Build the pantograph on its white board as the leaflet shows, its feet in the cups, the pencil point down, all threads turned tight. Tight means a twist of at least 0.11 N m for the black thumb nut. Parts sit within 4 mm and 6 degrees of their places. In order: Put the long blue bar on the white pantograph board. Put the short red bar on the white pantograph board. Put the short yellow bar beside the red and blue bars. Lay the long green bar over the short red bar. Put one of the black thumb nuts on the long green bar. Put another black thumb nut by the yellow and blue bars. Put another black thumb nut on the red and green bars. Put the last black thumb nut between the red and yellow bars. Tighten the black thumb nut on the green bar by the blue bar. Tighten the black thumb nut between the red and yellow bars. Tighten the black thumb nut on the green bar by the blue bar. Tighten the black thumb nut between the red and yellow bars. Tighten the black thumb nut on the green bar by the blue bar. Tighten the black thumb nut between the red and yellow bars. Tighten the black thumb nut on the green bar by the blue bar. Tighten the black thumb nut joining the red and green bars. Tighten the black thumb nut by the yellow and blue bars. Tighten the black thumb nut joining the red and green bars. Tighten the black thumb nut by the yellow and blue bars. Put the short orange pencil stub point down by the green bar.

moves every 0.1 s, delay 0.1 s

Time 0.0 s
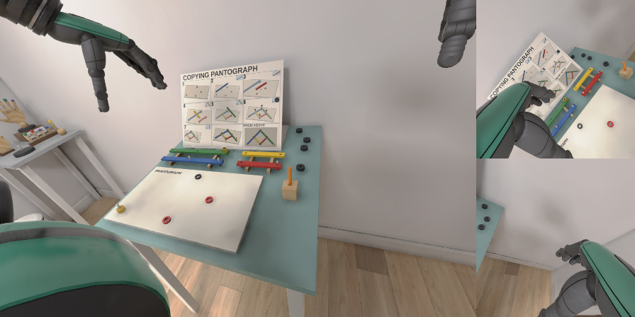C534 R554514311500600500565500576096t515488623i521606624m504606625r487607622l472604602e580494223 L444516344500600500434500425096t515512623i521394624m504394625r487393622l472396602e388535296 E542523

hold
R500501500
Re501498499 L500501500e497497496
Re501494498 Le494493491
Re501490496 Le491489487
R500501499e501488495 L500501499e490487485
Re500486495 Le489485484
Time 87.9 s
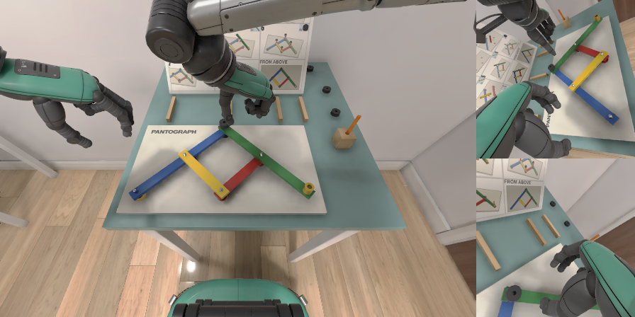C555 R503571327501600501586499552050t515514624i523579626m506579625r490541563l479539559e561505292 L438563308500600500413500450050t515486624i524420625m506420626r490460566l479461559e369527230 E500540

R535493480499452500500r500500502e575494468
R535493481500452499500r500500502
R536494481500452499500
R536494483499453499500
R536493484499453499500e565530434
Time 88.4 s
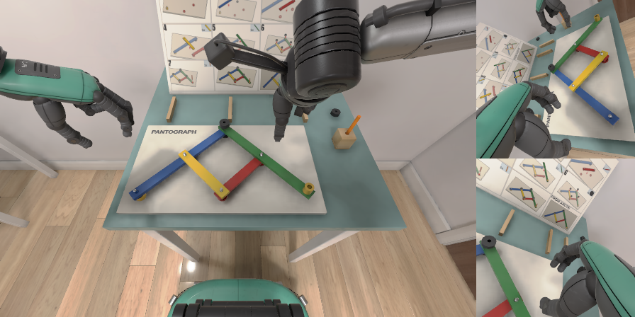C555 R521568318501600500518500598050t515514624i523579626m506579625r490540566l479539559e599504275 L438563308500600500413500450050t515486624i524420625m506420626r490460566l479461559e369527230 E500540

R535494484499453500500e551530431
R534494482500455500500
R533494482500456500500
R532493483500456500500
R528494486500463500500
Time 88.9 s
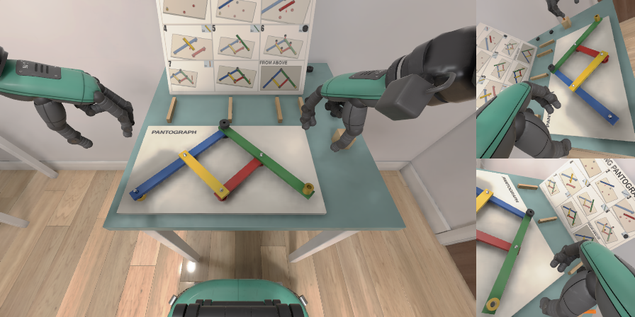C555 R538565309501600499442501581050t515514624i523579626m506579625r490540566l479539559e623520243 L438563308500600500413500450050t515486624i524420625m506420626r490460566l479461559e369527230 E500540

R520496490500472500500
R512498494499483500500
hold
hold
hold
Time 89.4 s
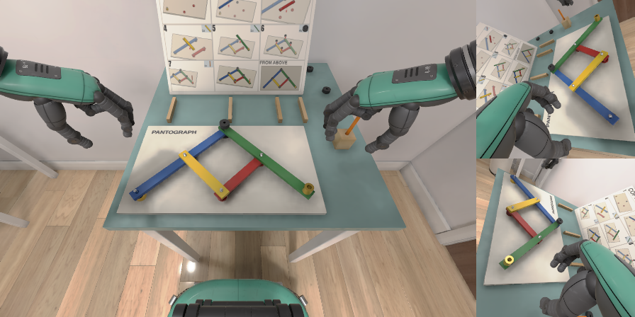C555 R547563304500600500413500549050t515514624i523579626m506579625r490540566l479539559e625526234 L438563308500600500413500450050t515486624i524420625m506420626r490460566l479461559e369527230 E500540

R500499500500500499500 L500499500
Re500503502 L500498500e500504501
R500498500e500509502 Le500509502
Re500515503 Le500515503
R500499500e500517504 L500499500e500517504
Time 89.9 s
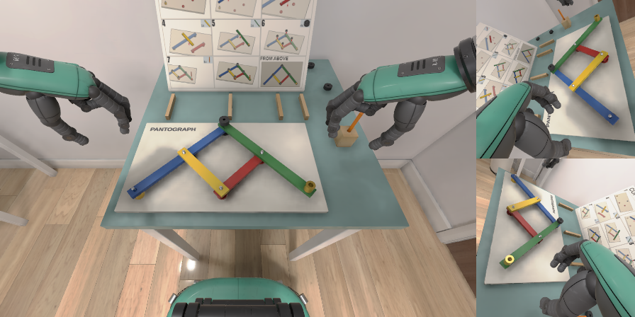C556 R547559303501600500413501549050t515514624i523579626m506579625r490540566l479539559e625525233 L438559306500600500413500450050t515486624i524420625m506420626r490460566l479461559e369527229 E500540

R500500500e500517505 L500500500e500516505
R500501499e500513504 L500500500e500512504
R500500499
hold
hold
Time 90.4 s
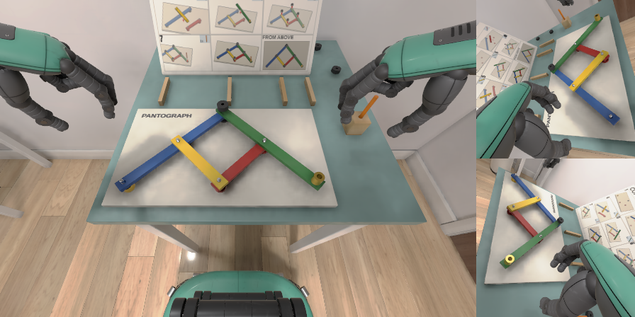C558 R547553299501600500413501549050t515514624i523579626m506579625r490540566l479539559e625523231 L438552303500600500413500450050t515486624i524420625m506420626r490460566l479461559e369525227 E500540

hold
hold
R502502510499505501500
R503504522497510502500
R505508537496517503500
